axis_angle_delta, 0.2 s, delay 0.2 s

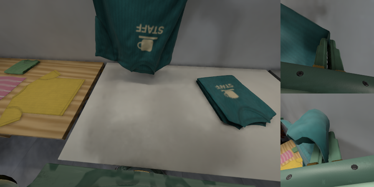R 660 -128 664, 62 78 -2, 78 -62 0, 6. L 640 193 670, 85 -10 -52, 52 0 85, 4. Base. Camera 166 6 487, 62 5 -78, 8 -100 0

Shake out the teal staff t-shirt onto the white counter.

right position: 5.2 -1.6 -2.0; rotation: 0.09 -0.07 -0.99 9.9; gripper: 0.5
left position: 5.1 -1.1 -2.2; rotation: 0.10 -0.99 0.11 6.2; gripper: 0.0
